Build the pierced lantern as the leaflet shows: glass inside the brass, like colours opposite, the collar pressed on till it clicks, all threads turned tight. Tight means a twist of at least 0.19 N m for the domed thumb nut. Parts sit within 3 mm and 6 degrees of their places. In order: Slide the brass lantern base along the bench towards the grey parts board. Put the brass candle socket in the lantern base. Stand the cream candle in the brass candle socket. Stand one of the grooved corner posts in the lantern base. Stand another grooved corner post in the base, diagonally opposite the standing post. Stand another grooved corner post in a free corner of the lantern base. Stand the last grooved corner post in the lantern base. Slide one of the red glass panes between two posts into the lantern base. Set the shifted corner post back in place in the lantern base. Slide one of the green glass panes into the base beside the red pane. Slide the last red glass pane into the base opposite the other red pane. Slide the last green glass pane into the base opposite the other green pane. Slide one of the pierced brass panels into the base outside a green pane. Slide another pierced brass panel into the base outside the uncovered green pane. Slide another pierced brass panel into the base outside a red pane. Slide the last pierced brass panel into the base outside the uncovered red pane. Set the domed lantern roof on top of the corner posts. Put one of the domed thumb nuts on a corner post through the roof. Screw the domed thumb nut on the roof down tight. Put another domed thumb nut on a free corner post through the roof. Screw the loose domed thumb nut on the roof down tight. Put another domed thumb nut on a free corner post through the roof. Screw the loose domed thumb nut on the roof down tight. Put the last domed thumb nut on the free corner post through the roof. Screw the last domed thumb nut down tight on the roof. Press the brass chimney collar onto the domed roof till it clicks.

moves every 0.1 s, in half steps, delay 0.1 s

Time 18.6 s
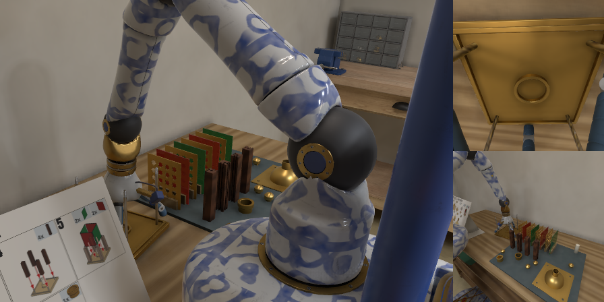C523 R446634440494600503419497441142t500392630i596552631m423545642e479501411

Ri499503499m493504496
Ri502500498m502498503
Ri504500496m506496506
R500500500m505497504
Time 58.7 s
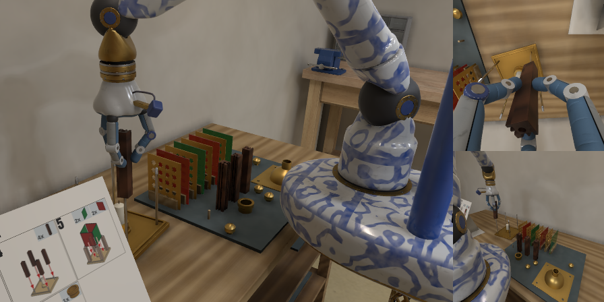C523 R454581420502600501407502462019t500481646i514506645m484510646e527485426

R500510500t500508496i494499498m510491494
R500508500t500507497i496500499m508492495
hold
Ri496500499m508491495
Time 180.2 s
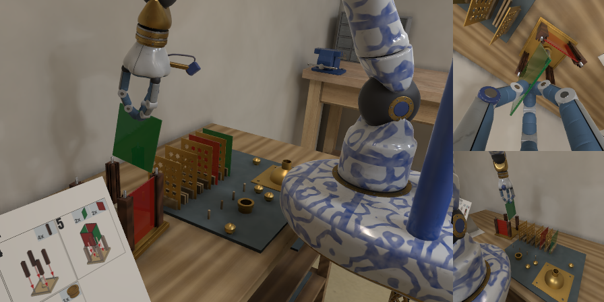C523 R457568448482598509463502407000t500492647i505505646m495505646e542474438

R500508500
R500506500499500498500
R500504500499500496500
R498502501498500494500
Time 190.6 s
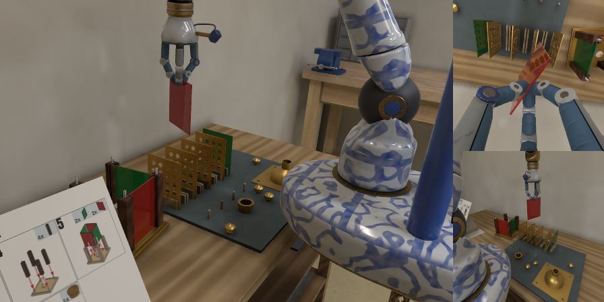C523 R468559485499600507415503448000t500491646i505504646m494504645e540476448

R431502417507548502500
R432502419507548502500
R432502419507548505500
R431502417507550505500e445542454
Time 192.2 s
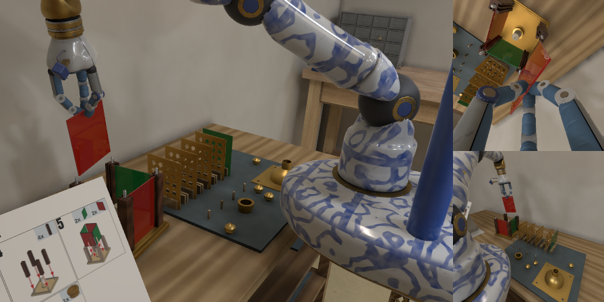C523 R431565439507598517407500538000t500491646i505504646m494504645e508507428

R500498500
R500500500
R501504502500500497500
R501508502500498497500
R501510502499498498500
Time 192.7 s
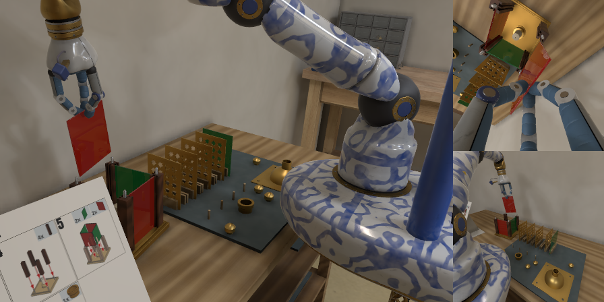C523 R431566439508598517407501537000t500491646i505504646m494504645e507508428

R503508500499498498500
R502508499
R500510500
R500510500
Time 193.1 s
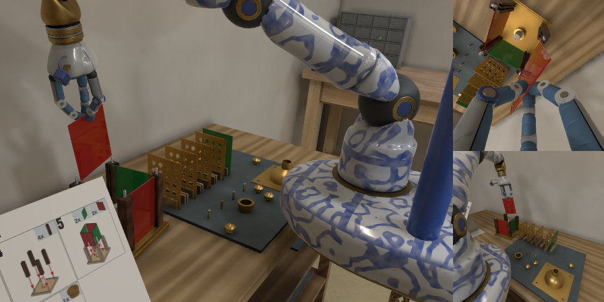C523 R431568439509598516407502537000t500491646i505504646m494504645e507508428

R500508500498500501500
R500504500496500501500
R501502502494500502500
R501502502493500503500
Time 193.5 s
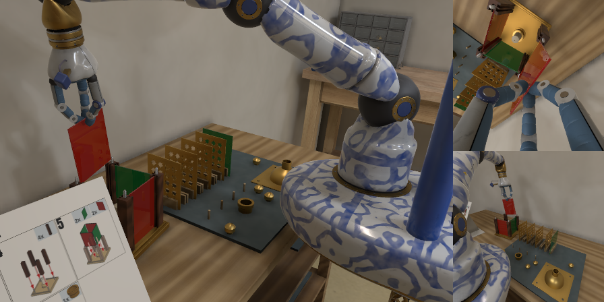C523 R431569439508599514407502537000t500491646i505504646m494504645e508507429

R503502503493500503500
R503502507493500503500
R505502509493500503500
R505504509493500503500
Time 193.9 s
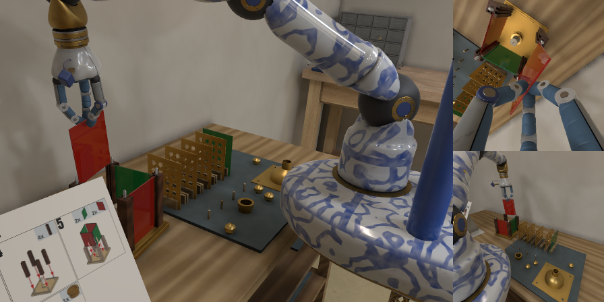C523 R432570440505600508407502537000t500491646i505504646m494504645e509504431

R503506507493500503500
R503508507494500502500
R503508507496500501500
R502508506496500501500
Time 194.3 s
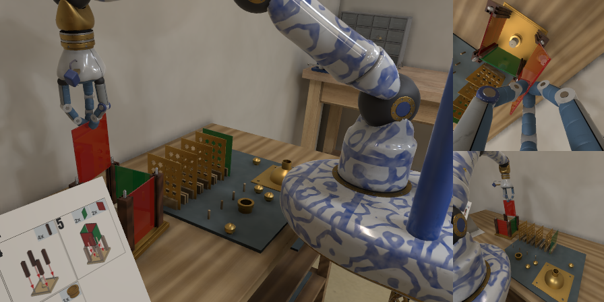C523 R432572441504600504407502536000t500491646i505504646m494504645e511502432

R501506504
R501502502498500501500
hold
hold
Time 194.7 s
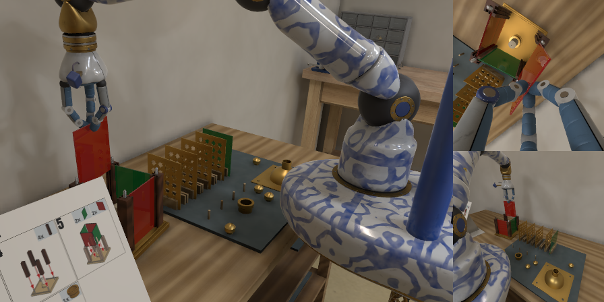C523 R432573442503600502407502536000t500491646i505504646m494504645e511501433

hold
R502506506496500501500
R506516511493500503500
R504532512493502503500
R503550507494500502500
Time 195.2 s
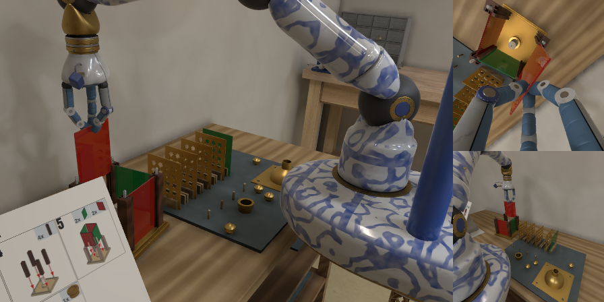C523 R433575443501600499407502537000t500491646i505504646m494504645e512500435

R500570503496500501500
R500582500
R502582499
R502574499
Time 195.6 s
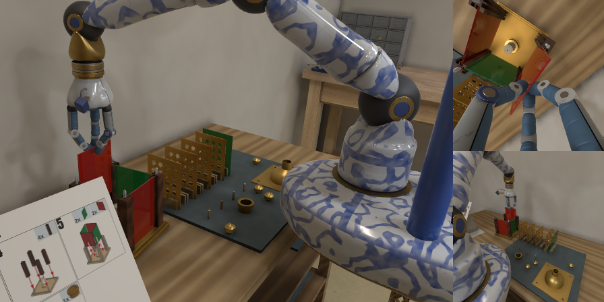C523 R433591444501600497407502537000t500491646i505504646m494504645e509504435

R500554500
R500538500
R500518500
hold
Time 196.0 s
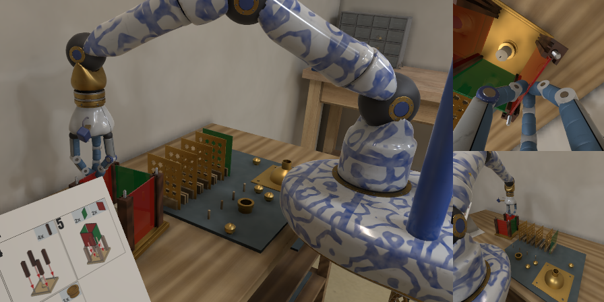C523 R433602443501600497407502537000t500491646i505504646m494504645e507508435

R501500502
hold
Rt500517489i480487484m520488485
R500500500t500506497i493495496m507496496
Rt500499500i501500500m499500500
Rt500499500i501501500m499501500
Rt500499500i501501500m499501500
Rt500498499i502501499m499501499
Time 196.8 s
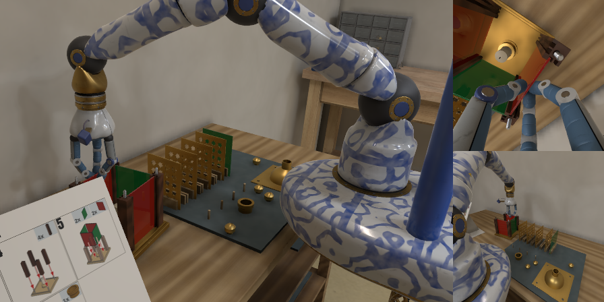C523 R433602444501600497407502537004t500489647i507506646m492506646e507508435

Rt500495500i506502500m495502500
Rt500494499i507503500m495502500
Rt500496500i506502501m495502501
hold
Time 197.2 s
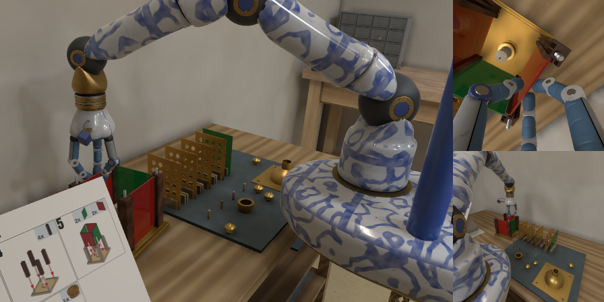C523 R433602444501600497407502537015t500483646i513508646m488508646e507508435

R500496500m498500501
R500480500
R500460500i501500500
R504436505500498500500
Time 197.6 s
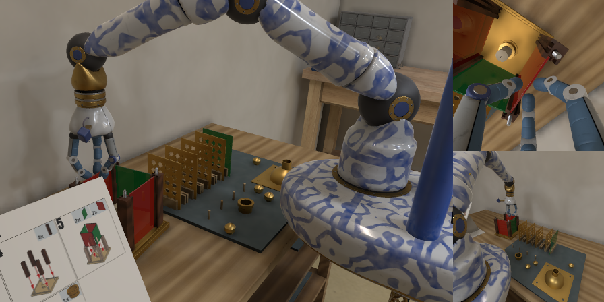C523 R433598444501600497407502537018t500482646i514509647m486508647e508506435

R509420511500494500500
R524416527500486500500
R539424545500476500500
R554448564500466500500e542448523
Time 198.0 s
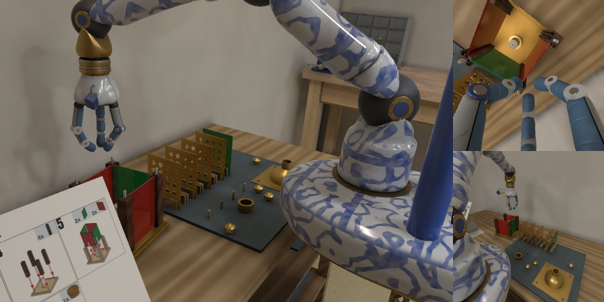C523 R438581449500600497404501527018t500482646i515509647m486508647e515496438

R563476578502460499500
R567498583502458499500
R568512584502458499500
R569516583500458500500
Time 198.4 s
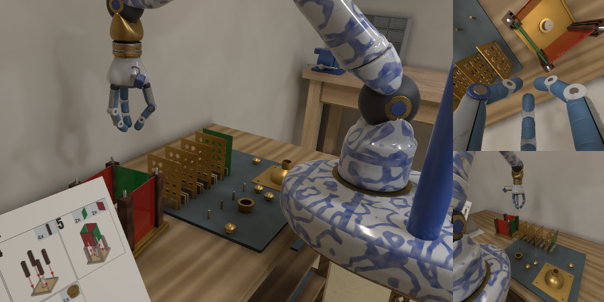C523 R451580466500600498400500497018t500482646i515509647m486508647e523487445

R569516583500456500500
R569516583502456499500
R568518581502458499500
R567518583502458499500
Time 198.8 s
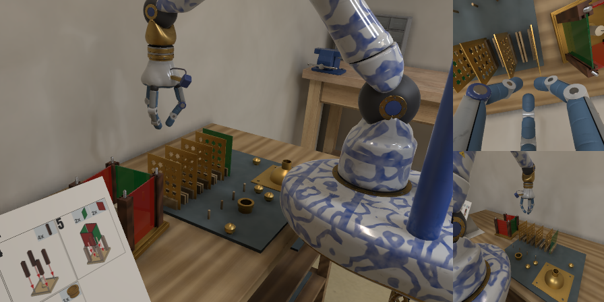C523 R466583484501600498406500466018t500482646i515509647m486508647e531483454

R567518583500458500500
R568516584500456500500
R568516581503456500500
R568518581503458500500
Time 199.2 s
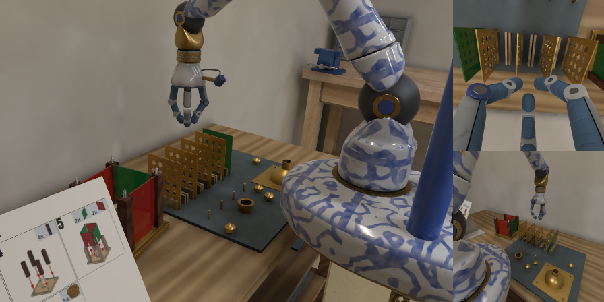C523 R480587502500600499421500438018t500482646i515509647m486508647e537481463

R568516581502458499500
R560514575500462500500e518504535
R553514563500466500500
R538514544500476500500
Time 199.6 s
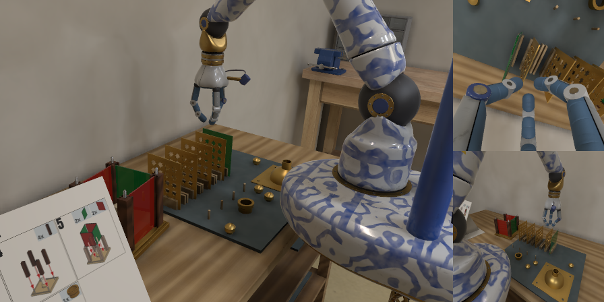C523 R493590518500600500442500419018t500482646i515509647m486508647e541482471

R523514528502486499500
R510510512503494500500
hold
R500498500500500500500
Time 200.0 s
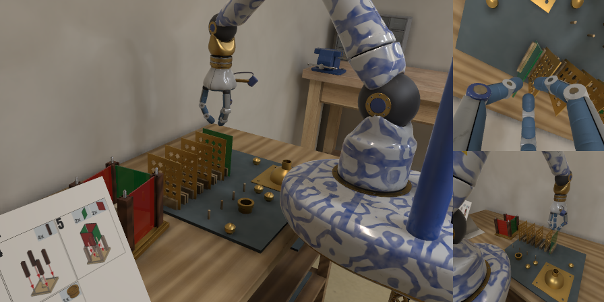C523 R496593522500600500447500415018t500482646i515509647m486508647e542483473

hold
R500500500
R500502500
R498512501
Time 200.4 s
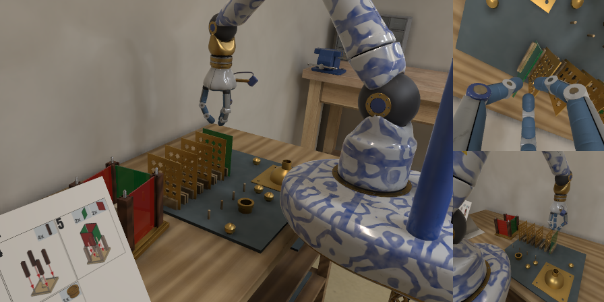C523 R496593522500600500447500415018t500482646i515509647m486508647e541483473

R494524502
R493534501
R496538501
R498534501
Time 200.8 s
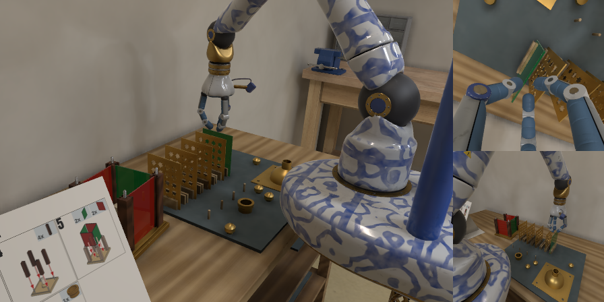C523 R495599522500600500447500415018t500482646i515509647m486508647e539486476

R500526500
R499514498
hold
hold
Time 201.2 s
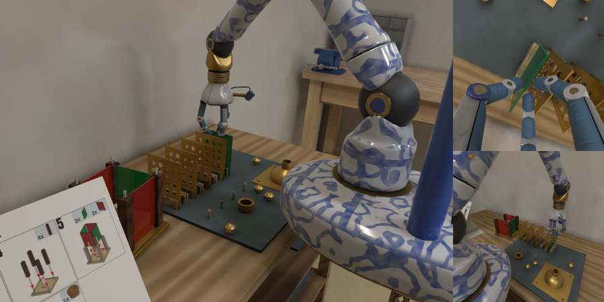C523 R495603522500600500447500415018t500482646i515509647m486508647e537487477

R500498500500498500500
hold
hold
Rt500502500i498499500m503499500
Rt500505500i496498500m505498500
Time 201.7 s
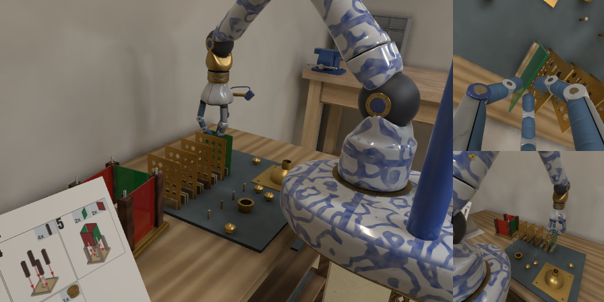C523 R495603522500600500448500415017t500483646i514508647m486508647e537487477

Rm505497500
Rt500505500i496497500m505497500
Rt500505500i496497500m505497500
Rt500505500i496497500m505497500
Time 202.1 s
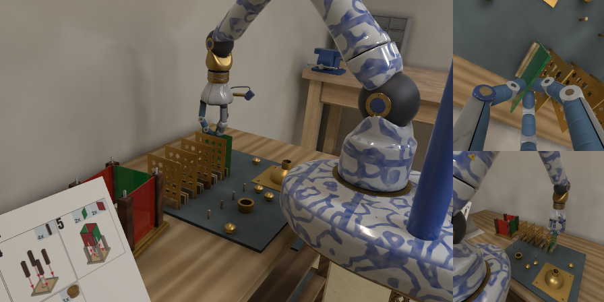C523 R495603522500600500448500415006t500489647i510506647m492505647e537487477

Rt500499500i495497500m500499499
Ri494497499
Rt500507497i494496496m508494496
Rt500517492i484490488m519489488
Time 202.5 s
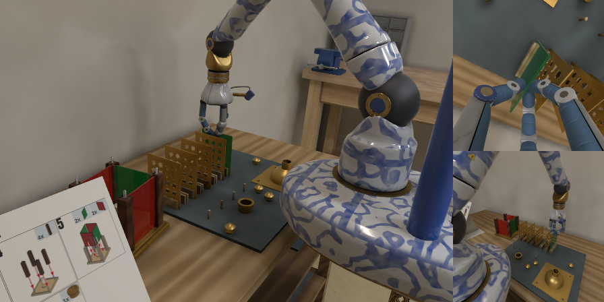C523 R495603522500600500448500415003t500488647i506504647m493504647e537487477

Rt500524486i476485478m528484478
Rt500524485i473484476m528483476
Ri474484477
hold
hold
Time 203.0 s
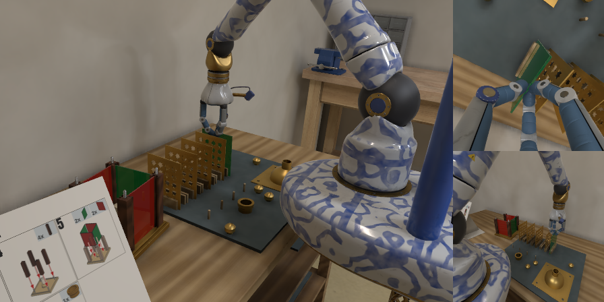C523 R495603522500600500448500415000t500491646i505504646m495504646e537487477

R500480500
R500456500
R502430499
R502410499
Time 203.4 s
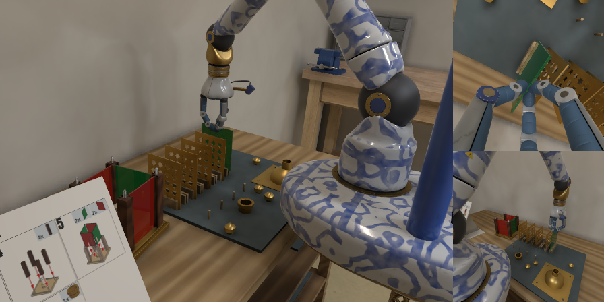C523 R495595522500600500448500415000t500491646i505504646m495504646e541484474

R500396500
R497390497
R492392483500500500500
R482398465
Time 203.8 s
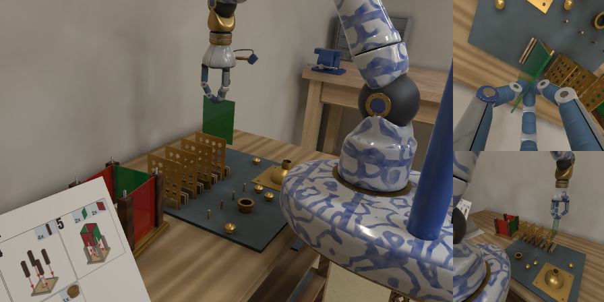C523 R494572521500600501448500415000t500491646i505504646m495504646e548477468

R469418440500498503500
R460444422501496504500
R454470408501496504500
R451488401501494504500
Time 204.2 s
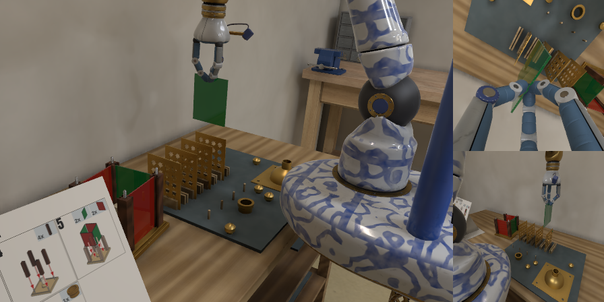C523 R486559505497600502450500413000t500491646i505504646m495504646e552473459

R450498399502494506500
R450502399502496506500
R450502399502496506500
R450502399501494504500
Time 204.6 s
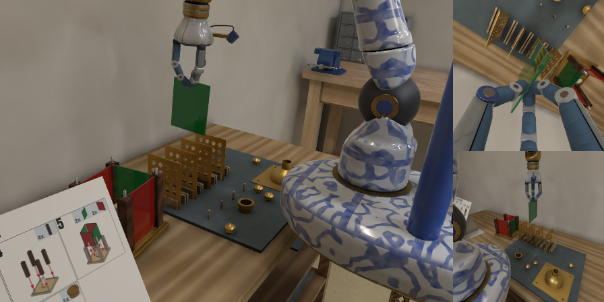C523 R476559483493600504453500412000t500491646i505504646m495504646e552471452

R451502398501494504500
R450502399501496507500
R450502399501496507500
R451502401502494506500
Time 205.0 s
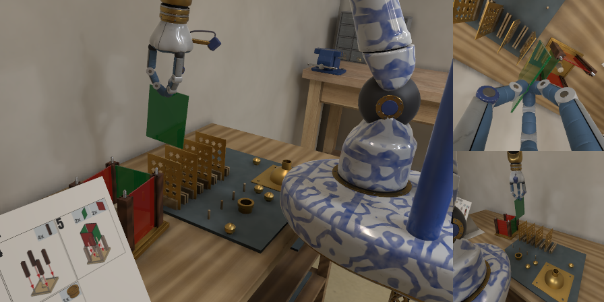C523 R466559464489599505456499410000t500491646i505504646m495504646e550472448

R451502401502494506500e471510470
R450502399501496507500
R450502399502496506500
R451504401502494506500
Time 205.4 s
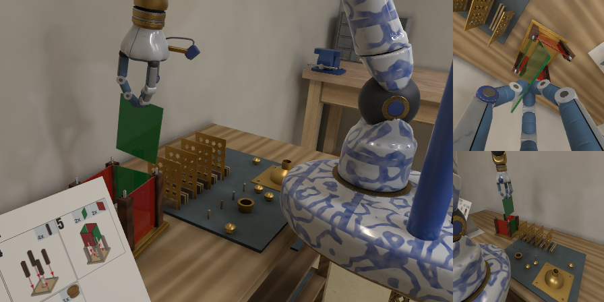C523 R454560440485599506459500409000t500491646i505504646m495504646e541475441

R456504407501494504500
R462506420499496506500
R475516450
R491526482
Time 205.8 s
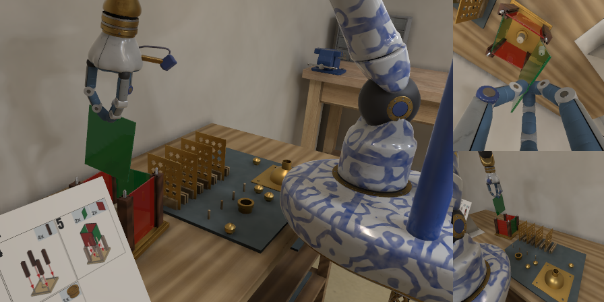C523 R446562423482598506462499407000t500491646i505504646m495504646e534479436

R499520498
hold
hold
hold
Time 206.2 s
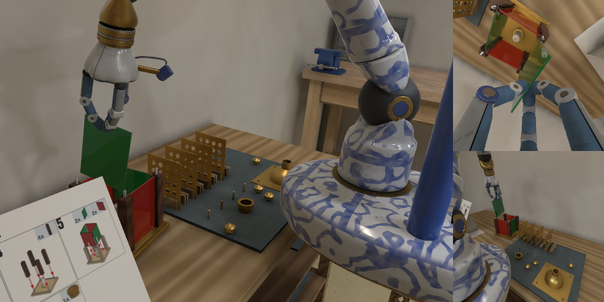C523 R446565423482598506462499407000t500491646i505504646m495504646e533480436

hold
hold
R499500498501500502500
R499502498504500502500
R497502497
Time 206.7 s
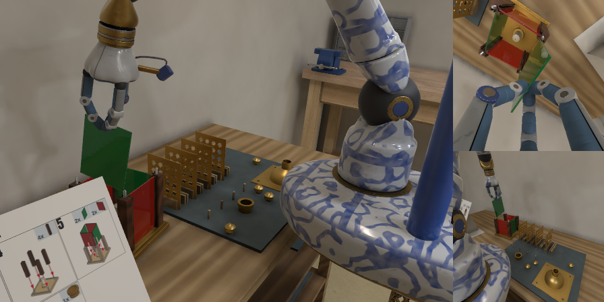C523 R446565423482598507462499407000t500491646i505504646m495504646e533480435

R497502497504502502500
R499504498
R500506497501500502500
R499506498
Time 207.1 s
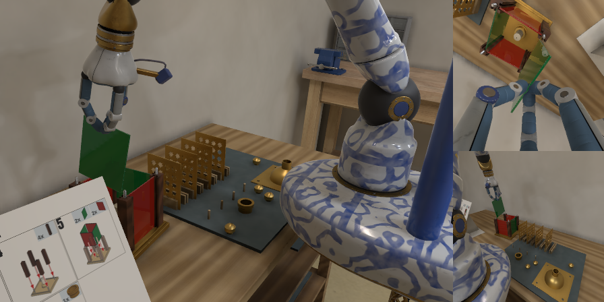C523 R446566422481598509461501408000t500491646i505504646m495504646e533480434

R500508500
R501508502
R501508502
R500506500500500497500
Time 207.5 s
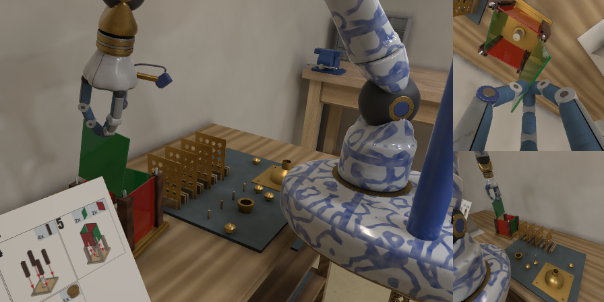C523 R446568422480598509462501408000t500491646i505504646m495504646e533480434

R500504500498500494500
R498504501497500493500
R498502501497500493500
R496502501497500493500
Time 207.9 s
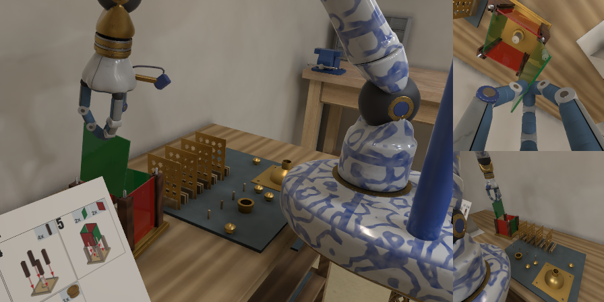C523 R445569422484598508462501408000t500491646i505504646m495504646e530482435

R493502503497500493500
R491504505497500493500
R493506503497500493500
R493508503498500494500
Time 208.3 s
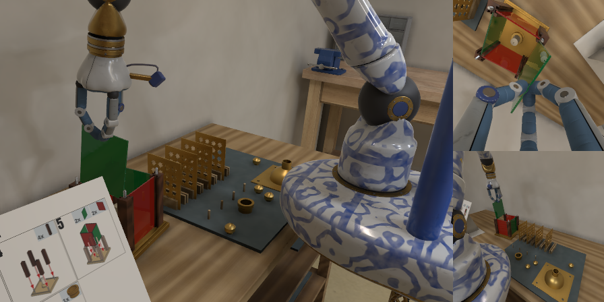C523 R444570423490599505462501408000t500491646i505504646m495504646e526485436

R494508502499500496500
R494510502499500496500
R495508504
R497506503499500498500
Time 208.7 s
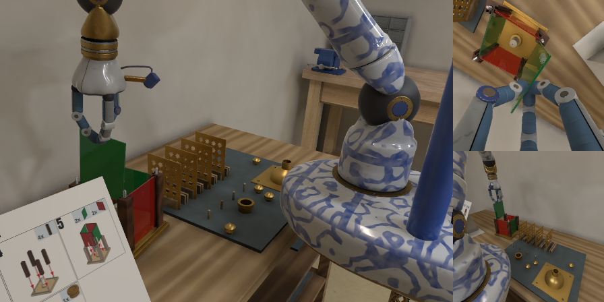C523 R443572423494600504462501408000t500491646i505504646m495504646e523487436

hold
hold
hold
R497504503499500496500
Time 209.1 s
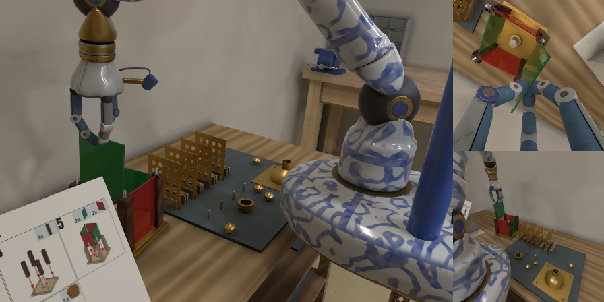C523 R442573423494600504462501408000t500491646i505504646m495504646e523488437

R491514505497500493500
R488534504497500493500
R493550503498500494500
R496568501
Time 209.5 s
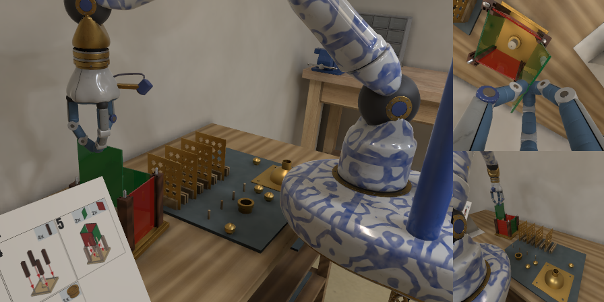C523 R441579424499600502462501408000t500491646i505504646m495504646e518493437

R498582501499500498500
R500584500
R502574499
R502554499
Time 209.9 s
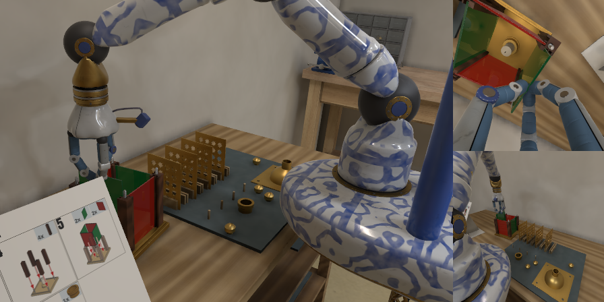C523 R440597424500600501462501408000t500491646i505504646m495504646e512499438

R501536502
R501518502
hold
hold
